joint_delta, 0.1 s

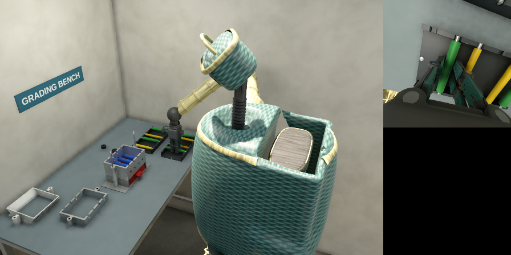R joints 134 68 14 113 91 53 31, 575 -516 33, 0 0 -100, 5 -100 0, 24. Torso joints 699. Base. Camera -201 869 1084, 38 -78 -50, -90 -43 -1

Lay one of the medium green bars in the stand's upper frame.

R499500500500499499501487 B500500500
